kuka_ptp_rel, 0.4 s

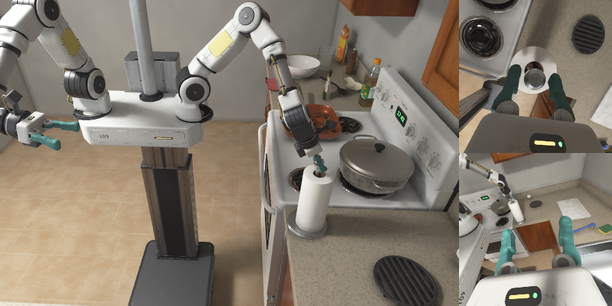R joints 12 15 0 115 -104 -89 -135, 432 -66 1415, 7 98 -19, 100 -6 8, 72. L joints 106 38 51 118 94 -42 102, 223 589 1199, -7 48 -88, 99 15 0, 45. Torso joints 927. Camera 1064 344 1838, -81 -4 -59, -5 100 0

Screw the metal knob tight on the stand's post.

L: PTP_REL {A1 3.49, A2 7.20, A3 4.76, A4 -10.79, A5 19.58, A6 -9.37, A7 -15.14}
